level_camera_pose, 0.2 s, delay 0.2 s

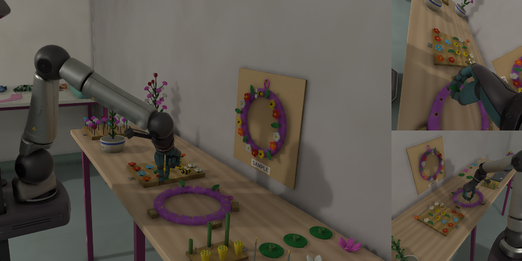R -93 474 1135, 0 100 0, 13 0 99, 13, tips 15 33 124, 24 60 125, 6 61 125, -10 42 56, -22 42 51. Base. Camera 557, 1 26 96, 100 -3 0
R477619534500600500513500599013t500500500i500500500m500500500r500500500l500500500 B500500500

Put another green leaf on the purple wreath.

R478621526500600500519500598000t501516495i498493498m500492497l501499500
